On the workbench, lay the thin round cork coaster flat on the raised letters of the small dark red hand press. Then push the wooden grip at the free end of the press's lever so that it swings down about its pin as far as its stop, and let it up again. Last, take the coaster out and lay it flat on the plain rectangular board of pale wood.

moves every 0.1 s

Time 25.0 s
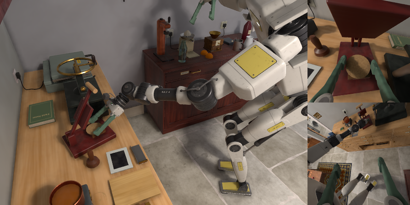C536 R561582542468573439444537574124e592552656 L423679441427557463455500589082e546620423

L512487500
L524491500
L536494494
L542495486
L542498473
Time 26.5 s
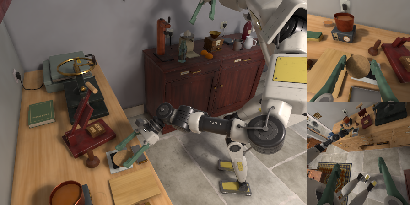C536 R561582542468573439444537574124e592552656 L465676389427558464456500590082e587619366

L525506456500500499500
L523505463
L520504471500500499500
L515504479500500499500
L510503486
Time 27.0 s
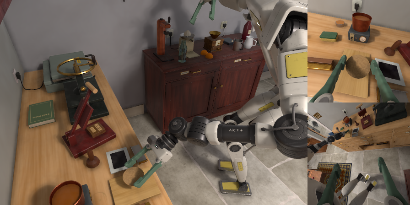C536 R562582542468573439444537574124e592552656 L477678371428559465457500590082e597608354

L506501493
hold
hold
hold
L498508497
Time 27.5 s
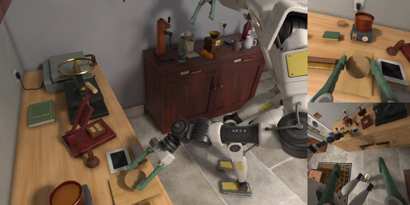C536 R561582542468573439444537574124e592552656 L478678369428559465456500590082e598607353

L497516494
L497517494
L498514496
L500511498
L500509499
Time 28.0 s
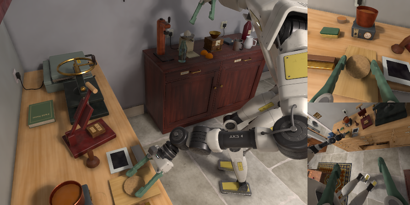C536 R561582542468573440444537574124e592552656 L477686367428560465456501590082e598610355

L500505500
L500502500500500500514
hold
hold
hold
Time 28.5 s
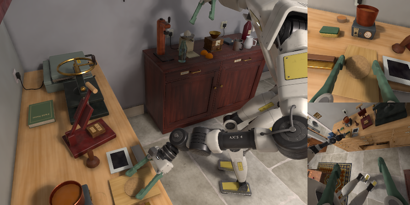C536 R561582542468573439444537574124e592552656 L477687367428559465456500590095e598611356

hold
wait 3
L501492501
L502484501500500500528
L505477503
L510473505
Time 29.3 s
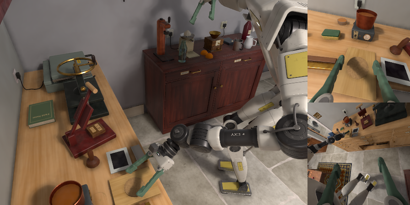C536 R561582542468573439444537574124e592552656 L478681367428559465456500590096e598607354

L515468507
L518466509
L517470509
L514476507
L509483505
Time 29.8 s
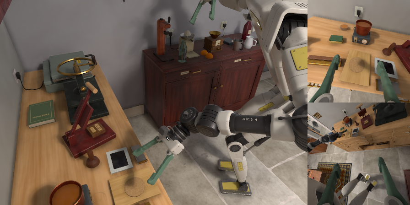C536 R562582542468573439444537574124e592552656 L486665372428559465456500590124e601594348

L506489502
L503494501
hold
hold
hold
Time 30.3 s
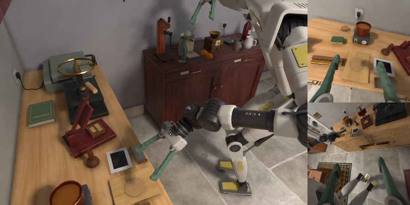C536 R561582542468573439444537574124e592552656 L488662372428559465456501590124e602591347

hold
hold
hold
hold
hold
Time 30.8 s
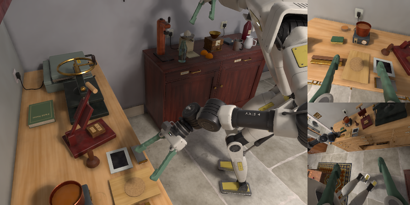C536 R561582542468573439444537574124e592552656 L488662372428559465456501590124e602591347

done
